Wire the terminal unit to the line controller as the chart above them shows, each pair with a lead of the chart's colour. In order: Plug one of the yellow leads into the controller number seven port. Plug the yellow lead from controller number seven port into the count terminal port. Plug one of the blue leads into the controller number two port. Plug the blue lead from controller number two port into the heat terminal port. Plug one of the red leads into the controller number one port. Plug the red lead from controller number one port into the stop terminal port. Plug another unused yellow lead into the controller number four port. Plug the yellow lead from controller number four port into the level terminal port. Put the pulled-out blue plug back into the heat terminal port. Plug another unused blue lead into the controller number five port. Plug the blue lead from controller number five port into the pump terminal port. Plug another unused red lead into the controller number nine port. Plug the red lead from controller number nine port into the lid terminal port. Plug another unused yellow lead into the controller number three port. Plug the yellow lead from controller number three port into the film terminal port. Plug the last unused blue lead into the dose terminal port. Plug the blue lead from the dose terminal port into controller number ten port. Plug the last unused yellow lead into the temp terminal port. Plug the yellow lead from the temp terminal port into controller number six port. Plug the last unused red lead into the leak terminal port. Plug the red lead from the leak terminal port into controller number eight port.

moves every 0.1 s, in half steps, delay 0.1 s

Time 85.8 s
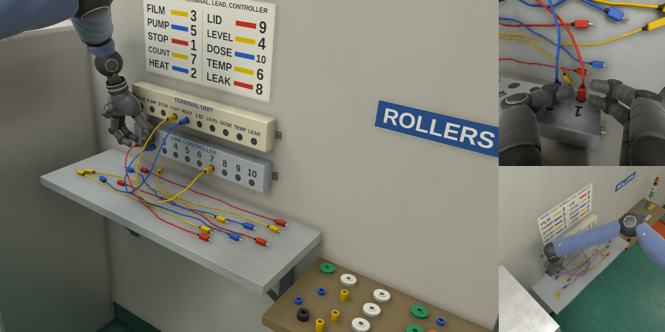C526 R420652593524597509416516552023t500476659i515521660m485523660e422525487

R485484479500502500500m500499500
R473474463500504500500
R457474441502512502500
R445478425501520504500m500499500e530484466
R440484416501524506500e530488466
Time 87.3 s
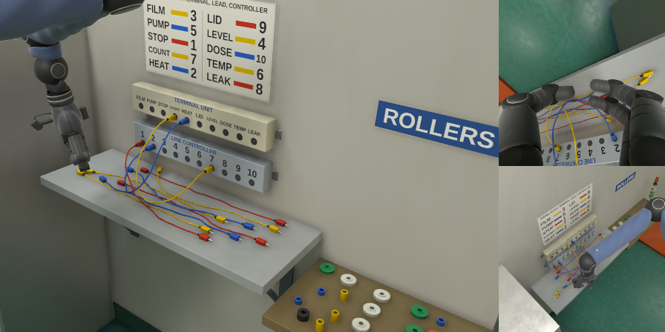C526 R403646533516599505464501593022t500477658i515522660m485522660e448519452

R582518440504526503500e551522409
R580516442504526503500e547524408
R580516442506526503500e543524405
R582516442506528503500e539520403
R582518442506526501500e532520408
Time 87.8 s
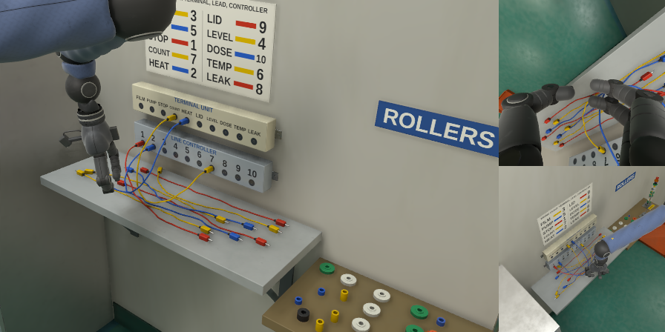C526 R425651517514599506488495599022t500477658i515522660m485522660e460523427

R582518442506526501500
R582516442506526501500
R582514442506526501500e520520410
R582516442506526501500
R582516442506526499500
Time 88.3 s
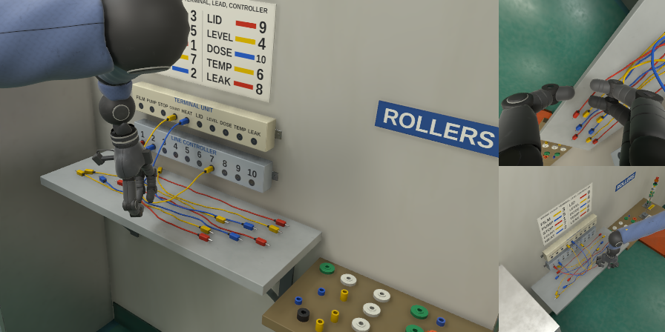C526 R446656503514599508510490599022t500477658i515522660m485522660e466529402

R582516444506526499500e511524419
R584520454506528499500e506520432
R585524471506530499500
R576530508506530499500
R566530543507526497500
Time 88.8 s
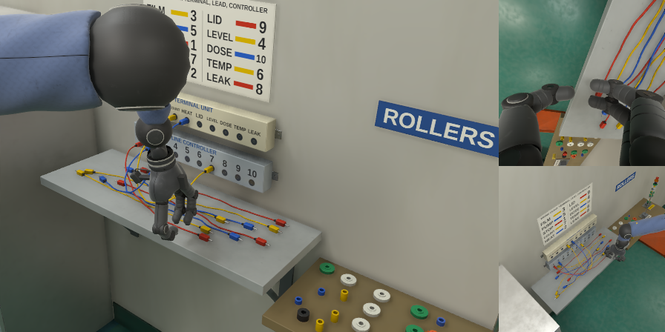C526 R469663494517598510536485592022t500477658i515522660m485522660e468535388

R546528556505516497500e499520548
R531520549502506498500
R512508528
R501498508
hold
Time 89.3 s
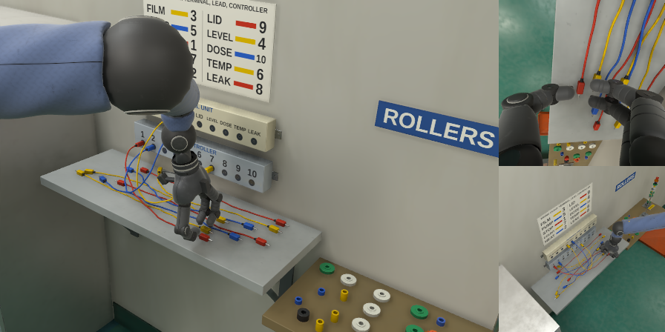C526 R477668503518598510543483589022t500477658i515522660m485522660e468538396

hold
hold
hold
R497498504
R495498503
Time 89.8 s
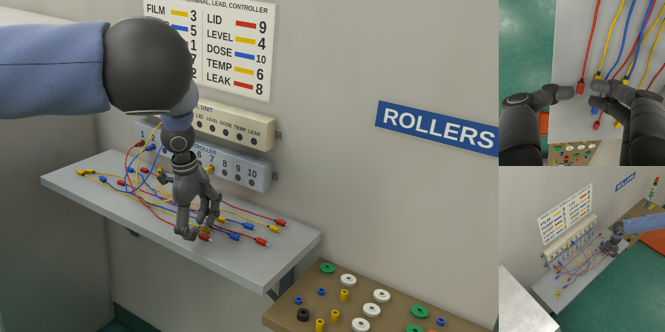C526 R477668504518598510543483589022t500477658i515522660m485522660e468538396

hold
hold
hold
R498506500t500501500i500499500m500499500
R498516498500498500500t500505498i500496499m500496499
R498520498500496500500t500501500i500499500m500499500
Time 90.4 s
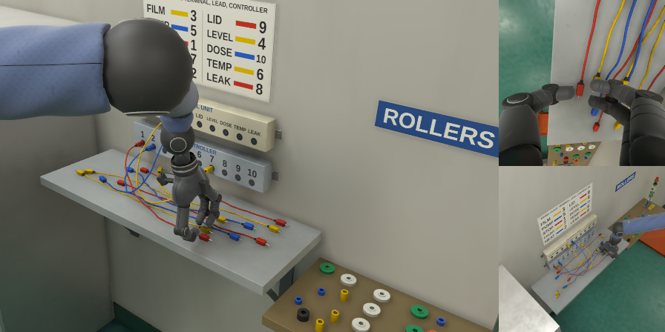C526 R477671504518598510542483589019t500479658i515521660m485521660e468539397

R498520498500496498500t500506497i500495498m500495498
R498516498t500500501i500499500m500499500
R496512497500498500500t500504499i500496499m500496499
Rt500498502i500502502m500501501
Ri500503503
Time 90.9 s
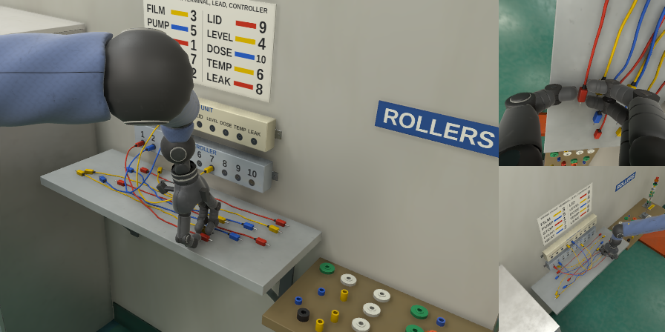C526 R477674503518598511540482590012t500482657i515516658m485517659e468542396

R498504500
Ri500504504m500501501
Rt500504500i500500503m500497501
R498502500t500505500i500498502m500496500
R496500501t500505500i500497502m500495500
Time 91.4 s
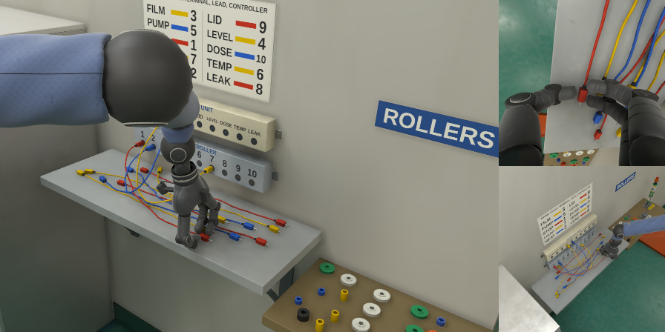C526 R477674503518598512540482590010t500483658i515515659m485516660e468542396

Rt500504500i500497501m500495500
R496498499t500499500i500502501m500499500
Rt500504497i500498499m500496497
R496498499t500510494i500493497m500491495
Rt500513492i500490495m500489494
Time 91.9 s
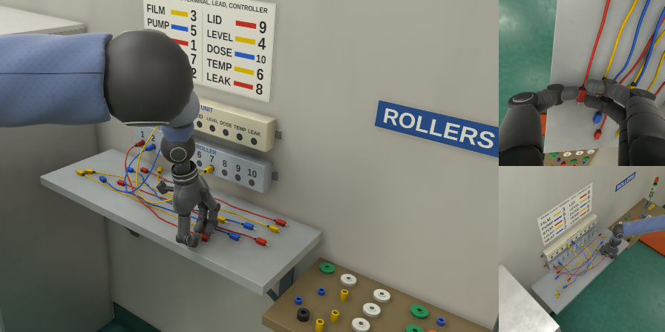C526 R477674503518598511540482590006t500485659i515513659m485514659e468542396

Ri500491496
Rt500513492
Ri500491496m500489495
hold
hold
R498488500
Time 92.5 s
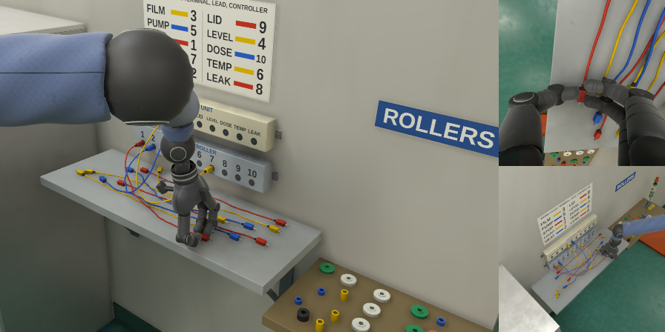C526 R477674503518598511540483590005t500485659i515512659m485514660e468542397

R498478500
R498462500e499478494
R496446499
R496426499498496500500
R490414498498488502500
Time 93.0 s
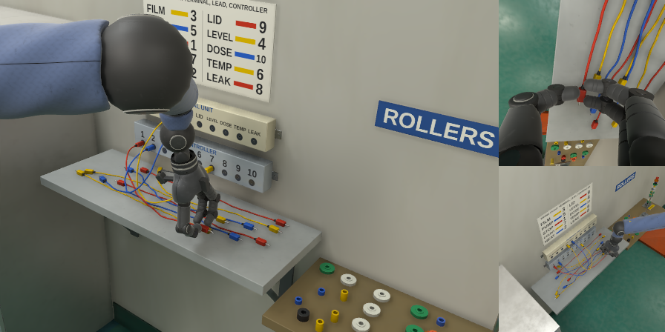C526 R476661503518598511538483591005t500485659i515512659m485514660e468535394

R470414508496478501500e496458501
R450422523492470501500e492452523
R431434538490466502500e491458545
R420444546491464503500e490468553
R414448547492464501500e487464561
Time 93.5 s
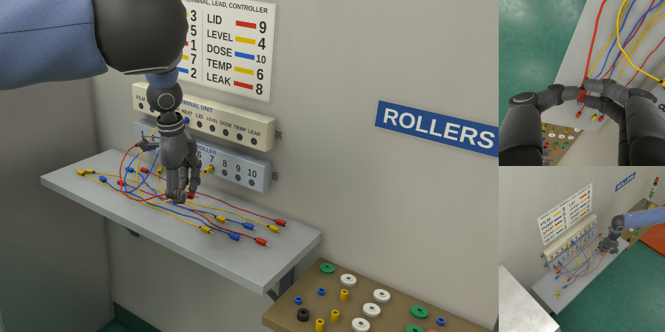C526 R463644510513599510513488598005t500485659i515512659m485514660e466523400

R412452545492466501500
R414450547492466501500
R413452549492466501500e477462573
R413452549490466500500e463432581
R411450549490464500500e457428582
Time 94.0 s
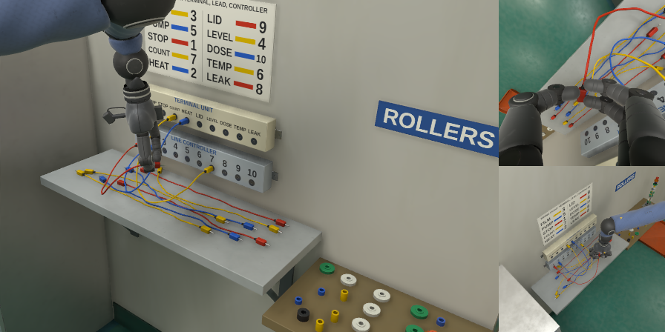C526 R440632523511599506481496598005t500485659i515512659m485514660e459510420

R412450547492464499500e460448573
R414450547492466499500e463462569
R420454548492466499500e458462573
R429456554492464497500e442438576
R450464561493464495500e438440573
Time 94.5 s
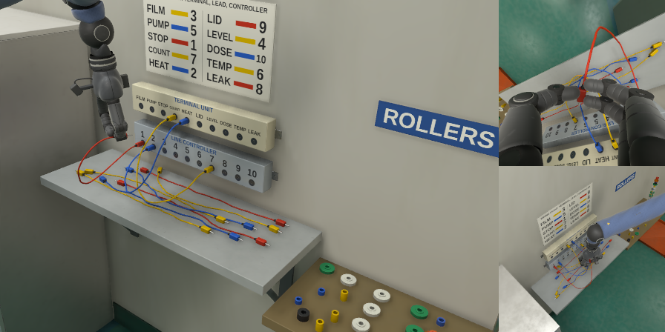C526 R419620536511599502450504586005t500485659i515512659m485514660e446494440

R475468569495464495500e447464569
R508480576494466497500e460490563
R536490580495466495500e462500563
R552498585495464495500e462508565
R554502585495466493500e470526562
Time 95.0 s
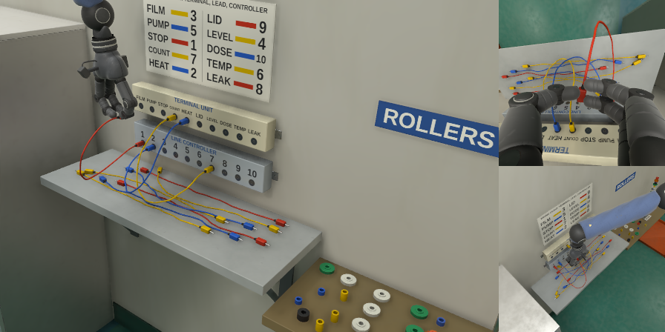C526 R423615557515599500424511564005t500485659i515512660m485514660e433489458

R549514576497470493500
R543526565499476494500
R533530548501486494500
R521526532503494496500
R510514516
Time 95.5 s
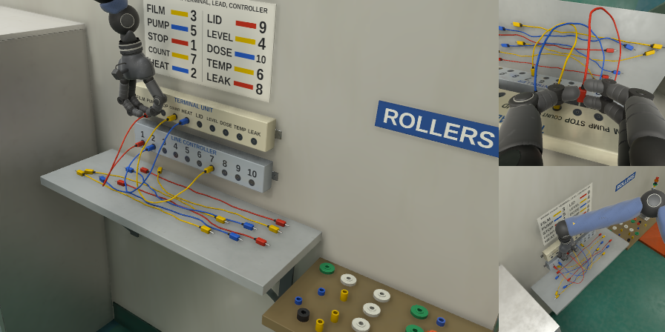C526 R434622573518598501414515549005t500485659i515512660m485514660e428497470

R501504504
R498498500500500498500
hold
hold
hold
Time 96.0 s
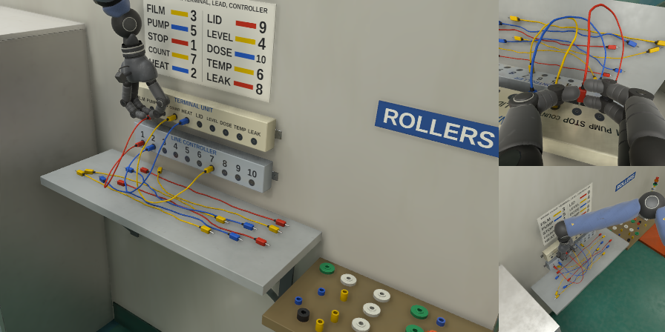C526 R435623574518598501414516549005t500485659i515512660m485514660e427498471

R500496500
R504496503500498500500
R505494505500494500500
R505494507500494500500
R505494507500496500500
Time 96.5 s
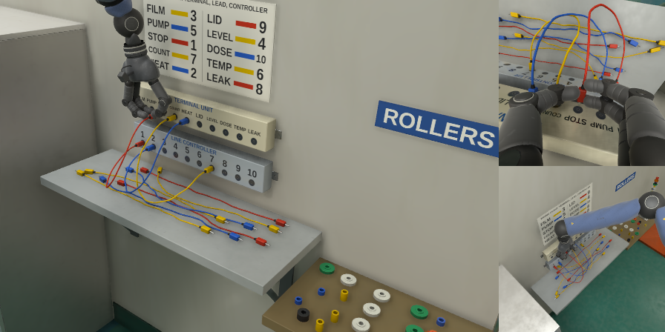C526 R436622575518598502413515546005t500485659i515512660m485514660e427498471

R505498507
R503500507
R501502506
R501502506
R503498509
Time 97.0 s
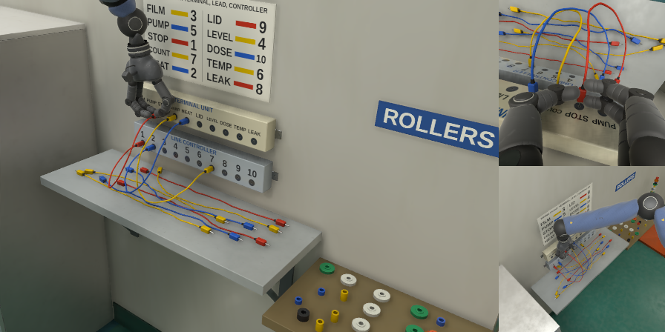C526 R438623577518598502412515546005t500485659i515512660m485514660e427499472

R505496509
R505496509
R504498511t500514492i500490495m500488495
R504498511
R506498511
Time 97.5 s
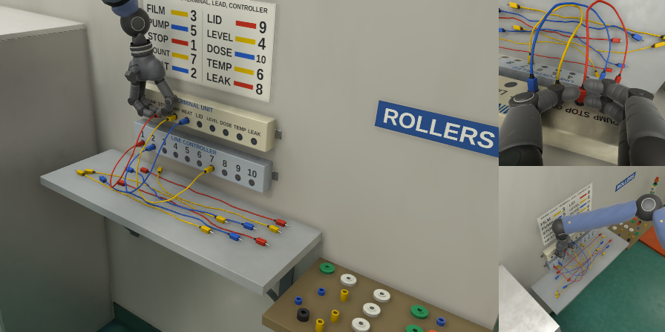C526 R439622579518598502412515546005t500486659i515512660m485514660e426500474

R506498513
R508498513
R498500500
hold
hold
